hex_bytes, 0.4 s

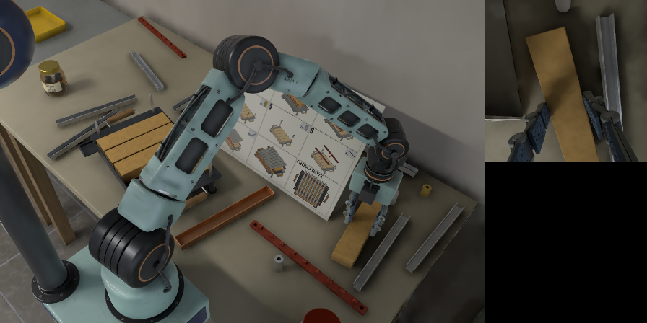R 300 916 670, 0 100 0, 84 0 -54, 53. Base. Camera 963, 0 72 69, 100 -1 0

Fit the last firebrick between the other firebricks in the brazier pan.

7C57E46B0800800800B43800800800
